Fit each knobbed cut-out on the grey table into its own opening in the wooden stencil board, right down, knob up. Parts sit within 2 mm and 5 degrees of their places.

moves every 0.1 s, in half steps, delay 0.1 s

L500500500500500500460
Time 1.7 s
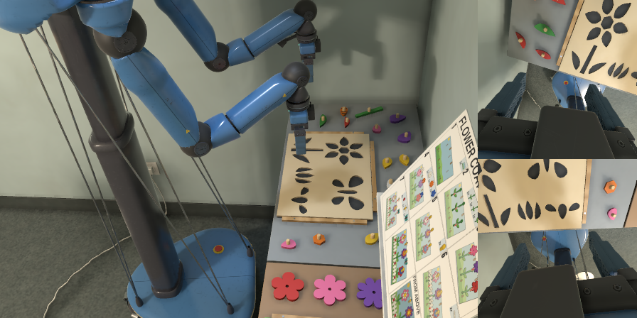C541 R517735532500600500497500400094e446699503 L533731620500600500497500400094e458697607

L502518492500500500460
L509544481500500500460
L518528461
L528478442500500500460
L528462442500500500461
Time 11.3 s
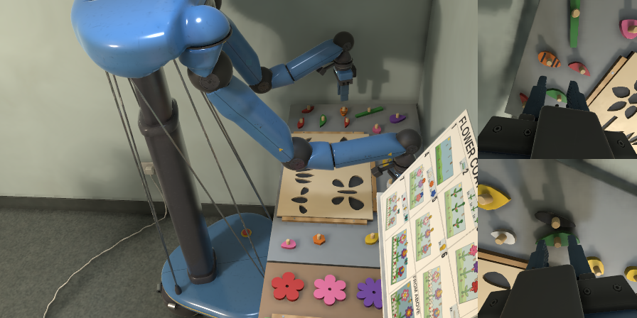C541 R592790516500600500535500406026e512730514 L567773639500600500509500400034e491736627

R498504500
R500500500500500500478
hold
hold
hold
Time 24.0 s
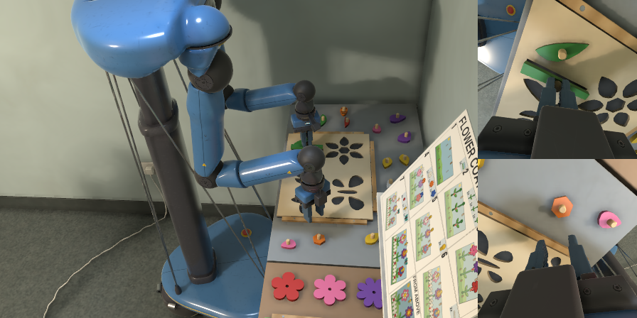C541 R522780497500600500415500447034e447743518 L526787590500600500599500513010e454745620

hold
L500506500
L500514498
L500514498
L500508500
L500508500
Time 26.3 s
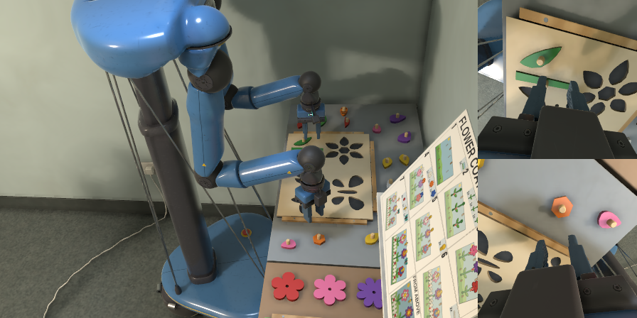C541 R522780497500600500415500447034e447743518 L533782595500600500598500483034e460744619

L549500542500562500500
L549500544500562500500
L549500544500562500500
L549498542500560498500
L549498542500560498500
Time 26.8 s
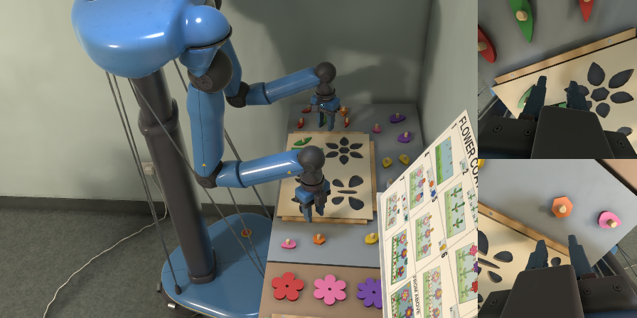C541 R522780497500600500415500447034e447743518 L547782607500600499572500430034e471743618

L547500541502562500500
L547500541502562500500
L549500542500562498500
L549506544500562498500
L545512541500558500500
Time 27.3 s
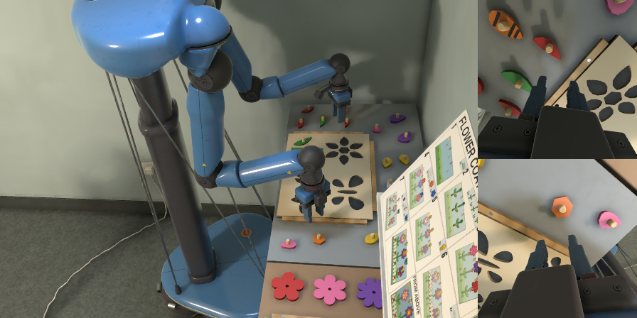C541 R522780497500600500415500447034e447743518 L561782619500600500520500402034e483740620

L535512531500546500500
L525510521500532498500
L512506510
L504502503502504498500
L498500500
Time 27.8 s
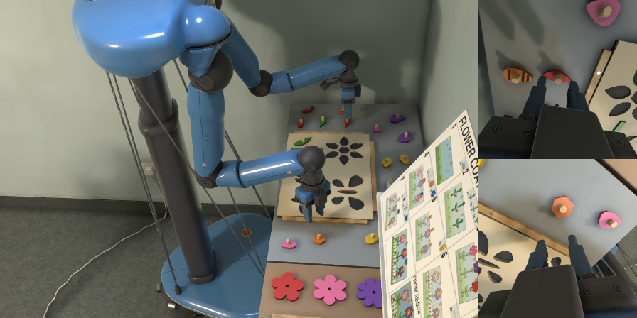C541 R522780497500600500415500447034e447743518 L570785627500600499483499401034e490737623

L498498500500500500500
L498502500500498500496
L498516498
L496528497500500500488
L498530498
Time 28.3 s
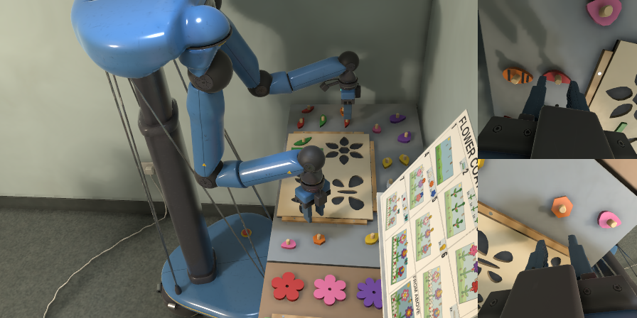C541 R522780497500600500415500447034e447743518 L569787626500600500483500401034e490737623

L500526498
L500516500
hold
hold
L500498500500500500478
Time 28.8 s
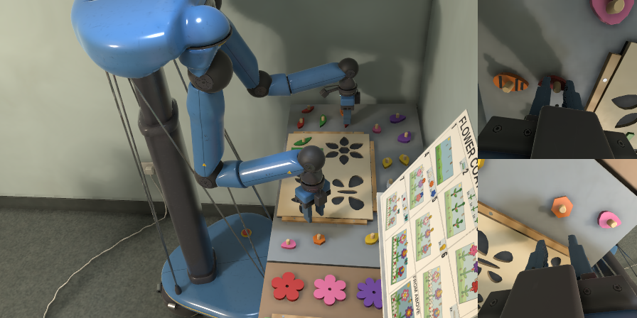C541 R522780497500600500415500447034e447743518 L569793626500600500483500401022e489737622

hold
hold
hold
hold
hold
L500478500
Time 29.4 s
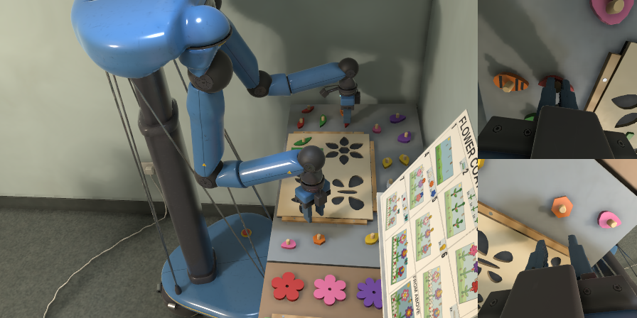C541 R522780497500600500415500447034e447743518 L569792626500600500483500401010e489737622

L498456498500498500500
L490450486500490500500
L479458472500478502500
L462474452500462502500
L450488438500448500500
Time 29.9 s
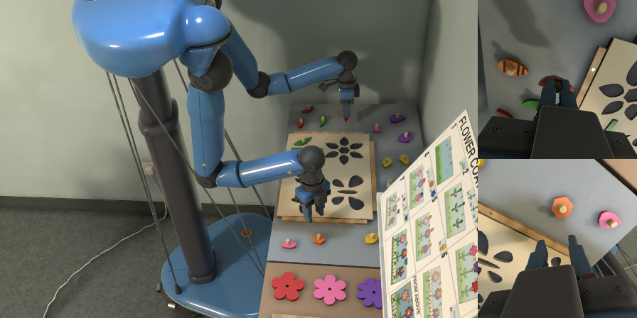C541 R522780497500600500415500447034e447743518 L567783623500600500492500400010e488738621

L446496431500442500500
L444500429498440502500
L444502429498440500500
L446500429500442500500
L446500429498442502500
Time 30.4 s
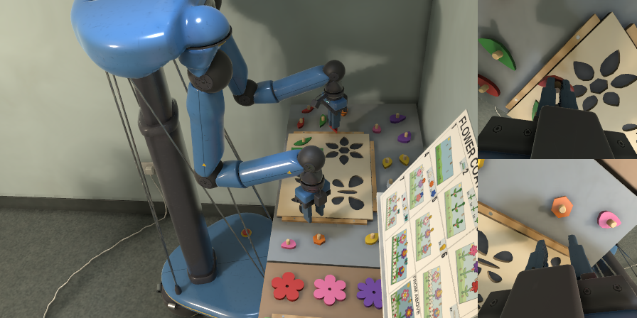C541 R522780497500600500415500447034e447743518 L552781604501600500545500411010e475742617

L444500429498440502500
L446500429500440500500
L446500429500440500500
L446500429498442500500
L446500429498442500500
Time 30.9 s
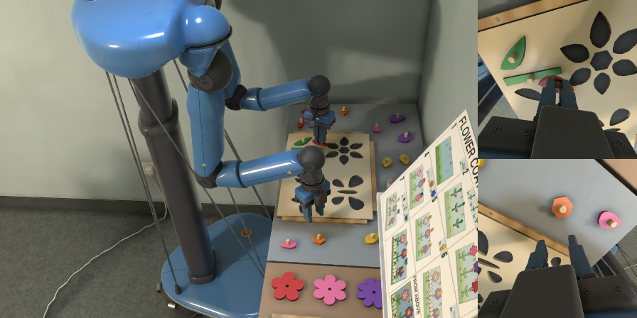C541 R522780497500600500415500447034e447743518 L537781584500600501586500449010e466744615

L446500429498440502500
L448502431498442502500
L459506448500456500500
L474514465500470500500
L489526482498484502500
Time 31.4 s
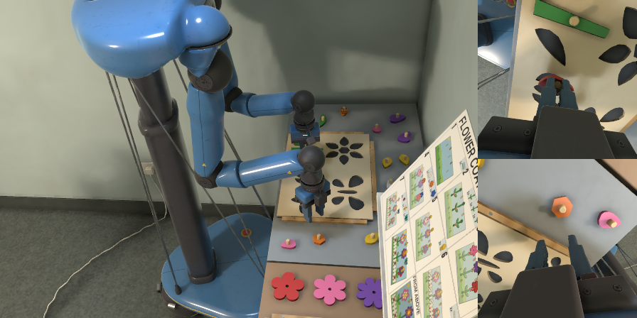C541 R522780497500600500415500447034e447743518 L523782566500600501600500498010e462744614

L497530495
L500520500
hold
L500500500
hold
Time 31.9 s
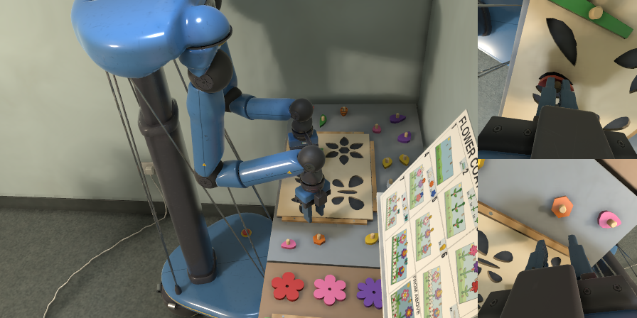C541 R522780497500600500415500447034e447743518 L521787564500600500600500505010e461744614

L500500500
L500506502
L498512502
L498512500
L498510500
L500510500
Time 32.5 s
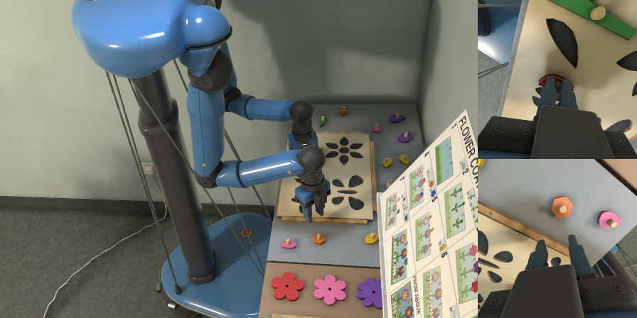C541 R522780497500600500415500447034e447743518 L521789564500600500600500505010e461744615

L500510500
hold
hold
L500502502500500498510
hold
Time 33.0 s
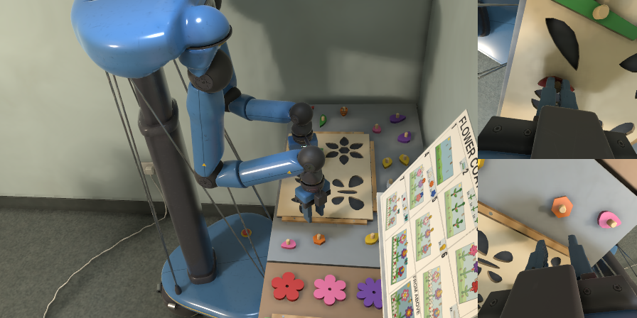C541 R522780497500600500415500447034e447743518 L521791564500600500600500505010e461744615

hold
hold
L500500500
hold
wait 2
L500476500
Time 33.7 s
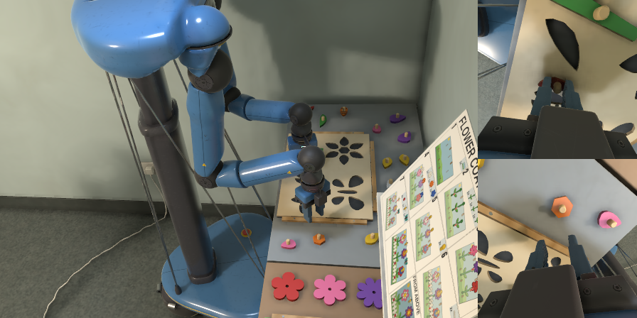C541 R522780497500600500415500447034e447743518 L521791564501600500600499505020e460744615

L502454502500500500514
L501456518500502500500
L503470541500504502500
L505484570500506502500
L507494595502508500500
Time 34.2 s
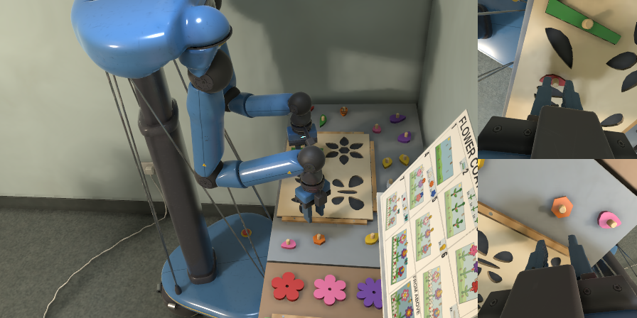C541 R522781497500600500415500447034e447743518 L521783568500600500600500504020e460744616

L505500607502510500500
L505502607500510500500
L507500605500510498500
L507500605502510498500
L507500607502510500500
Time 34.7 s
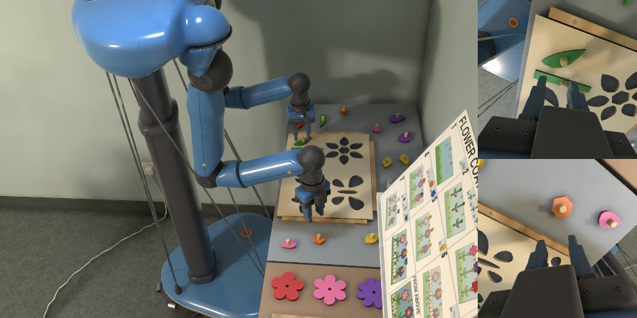C541 R522780497500600500415500447034e447743518 L523782597500600499600500495034e450745622

L509502607502510500500
L509504607502510500500
L508506601502510500500
L506512580502508498500
L504518554
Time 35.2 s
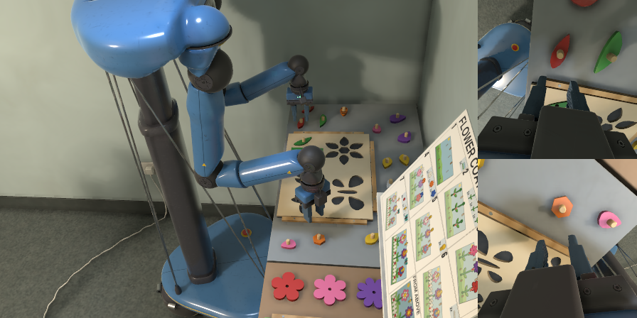C541 R522780497500600500415500447034e447743518 L525783626500600499599500485034e448745620

L501514527502502500500
L501504508502502500500
hold
hold
L502516500500500500496
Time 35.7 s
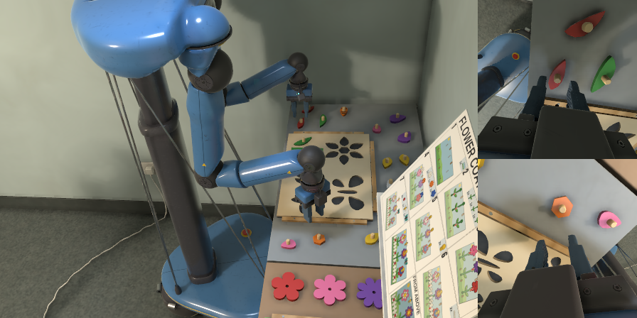C541 R522780497500600500415500447034e447743518 L525785633500600500599500483034e449745620

L502530500500500500488
L500532500
L500526500
L500516500
hold
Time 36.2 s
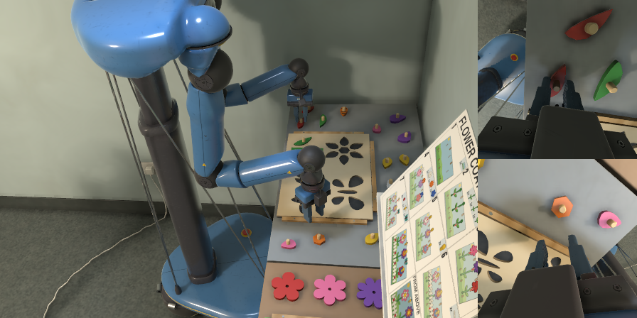C541 R522780497500600500415500447034e447743518 L526792633500600500599500483022e448744620

hold
L500498500500500500478
hold
hold
hold
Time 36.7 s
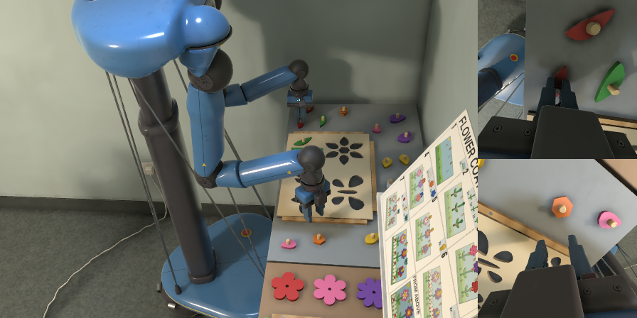C541 R522780497500600500415500447034e447743518 L526792633500600500599500483011e448744620

hold
hold
L500478500
L501454496500502500500
L498448479500510500500
L496454455500522500500
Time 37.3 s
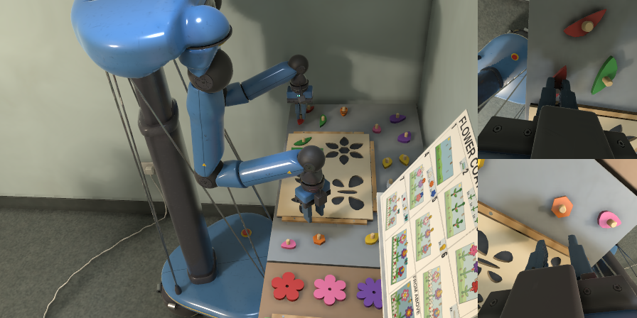C541 R522780497500600500415500447034e447743518 L526786632500600500598500481011e448745620

L494474422500540500500
L493492395500554500500
L493500383500558502500
L493500381498560502500
L493500381498560500500
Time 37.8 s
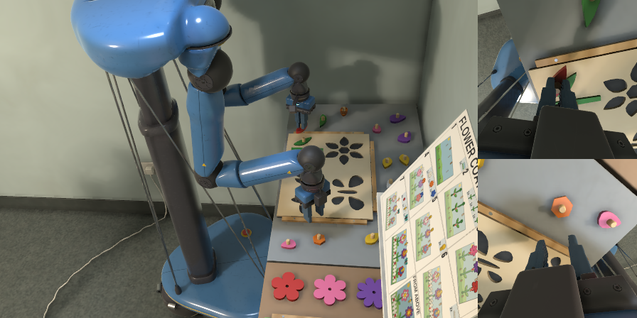C541 R522780497500600500415500447034e447743518 L524781607500600501581500441011e448745622

L493500383498560500500
L493500381498560502500
L493500381498560502500
L493500381498560502500
L492502387498558500500
